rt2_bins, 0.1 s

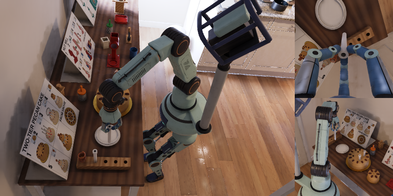R 437 220 225, 0 0 -100, -25 97 0, 15, tips 0 -16 146, 13 8 146, -13 8 146. Base. Camera 545 846 1181, -26 -61 -75, -96 24 14

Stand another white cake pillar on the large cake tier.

0 122 111 130 128 128 128 254 128 128 128 128 128 128 128 128 128 128 128 128
